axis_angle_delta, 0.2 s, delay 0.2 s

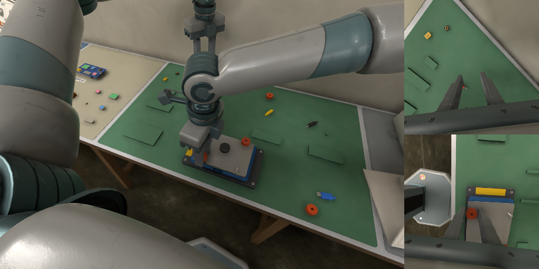R 365 172 55, 0 0 -100, 100 4 0, 33. L 698 347 105, 0 0 -100, 86 -51 0, 43. Base. Camera 121 39 512, 54 30 -79, 48 -88 0

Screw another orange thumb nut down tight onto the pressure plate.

right position: 0.0 0.0 0.0; rotation: 0.00 -0.01 1.00 58.5
left position: 0.0 0.0 0.0
base: 0.0 0.0 0.0
